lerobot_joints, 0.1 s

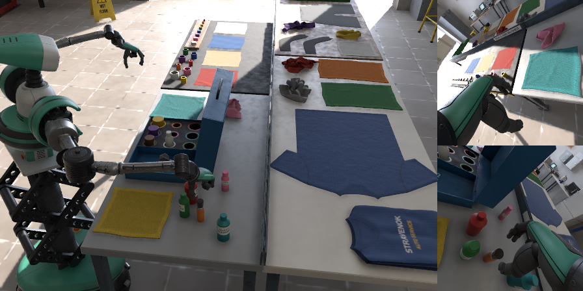R joints 91 103 -86 73 122 -63 -53, 375 -661 953, 0 1 -100, 97 26 0, 56, tips 15 11 124, 24 82 126, 6 82 125, -10 41 66, -22 39 59. L joints 105 58 -88 83 -100 65 -159, 633 311 1040, 0 0 -100, -99 11 0, 66, tips 15 -6 125, 23 -88 126, 6 -87 126, -10 -40 66, -22 -39 59. Torso joints 237. Base. Camera -283 -1634 2002, 50 64 -58, 79 -61 0
{"right_j1.pos": 90.5, "right_j2.pos": 103.4, "right_j3.pos": -86.3, "right_j4.pos": 72.9, "right_j5.pos": 121.7, "right_j6.pos": -62.8, "right_j7.pos": -53.1, "right_grip.pos": 58, "right_thumb_x.pos": 15.3, "right_thumb_y.pos": 11.3, "right_thumb_z.pos": 124.4, "right_index_x.pos": 23.6, "right_index_y.pos": 82.5, "right_index_z.pos": 125.6, "right_middle_x.pos": 6.3, "right_middle_y.pos": 82.2, "right_middle_z.pos": 125.4, "right_ring_x.pos": -10.2, "right_ring_y.pos": 40.5, "right_ring_z.pos": 66.1, "right_little_x.pos": -21.7, "right_little_y.pos": 39.3, "right_little_z.pos": 59.5, "left_j1.pos": 105.4, "left_j2.pos": 57.9, "left_j3.pos": -87.5, "left_j4.pos": 83.3, "left_j5.pos": -99.5, "left_j6.pos": 64.6, "left_j7.pos": -158.7, "left_grip.pos": 69, "left_thumb_x.pos": 15.2, "left_thumb_y.pos": -5.8, "left_thumb_z.pos": 124.6, "left_index_x.pos": 23.4, "left_index_y.pos": -87.6, "left_index_z.pos": 125.8, "left_middle_x.pos": 6.2, "left_middle_y.pos": -87.0, "left_middle_z.pos": 125.7, "left_ring_x.pos": -9.7, "left_ring_y.pos": -40.3, "left_ring_z.pos": 65.8, "left_little_x.pos": -21.6, "left_little_y.pos": -39.2, "left_little_z.pos": 59.4, "t1.pos": 237.0, "forward.pos": 0.0, "left.pos": 0.0, "turn_left.pos": 0.0}

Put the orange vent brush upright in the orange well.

{"right_j1.pos": 89.9, "right_j2.pos": 103.2, "right_j3.pos": -88.4, "right_j4.pos": 72.7, "right_j5.pos": 123.3, "right_j6.pos": -60.7, "right_j7.pos": -54.6, "right_grip.pos": 52, "right_thumb_x.pos": 15.3, "right_thumb_y.pos": 14.8, "right_thumb_z.pos": 124.4, "right_index_x.pos": 23.6, "right_index_y.pos": 80.5, "right_index_z.pos": 125.6, "right_middle_x.pos": 6.3, "right_middle_y.pos": 80.2, "right_middle_z.pos": 125.4, "right_ring_x.pos": -10.3, "right_ring_y.pos": 40.8, "right_ring_z.pos": 66.0, "right_little_x.pos": -21.2, "right_little_y.pos": 39.6, "right_little_z.pos": 59.3, "left_j1.pos": 105.4, "left_j2.pos": 57.8, "left_j3.pos": -87.5, "left_j4.pos": 83.3, "left_j5.pos": -99.5, "left_j6.pos": 64.7, "left_j7.pos": -158.7, "left_grip.pos": 69, "left_thumb_x.pos": 14.7, "left_thumb_y.pos": -5.8, "left_thumb_z.pos": 124.6, "left_index_x.pos": 23.4, "left_index_y.pos": -87.8, "left_index_z.pos": 125.8, "left_middle_x.pos": 6.1, "left_middle_y.pos": -87.2, "left_middle_z.pos": 125.8, "left_ring_x.pos": -9.7, "left_ring_y.pos": -40.2, "left_ring_z.pos": 65.9, "left_little_x.pos": -21.4, "left_little_y.pos": -39.4, "left_little_z.pos": 59.1, "t1.pos": 237.0, "forward.pos": 0.0, "left.pos": -0.1, "turn_left.pos": 0.0}
